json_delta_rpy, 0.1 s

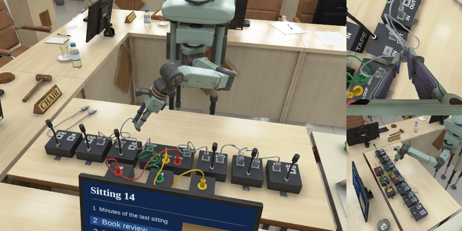R 845 -133 128, 17 -50 -85, -94 -33 1, 14. Base. Camera 1696 160 827, -79 -14 -60, -19 98 1

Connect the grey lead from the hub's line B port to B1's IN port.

{"arm": {"position": {"x": 10.5, "y": 5.8, "z": 0.6}, "rotation": {"roll": -2.9, "pitch": -0.6, "yaw": -2.7}, "grip": 0.00}}
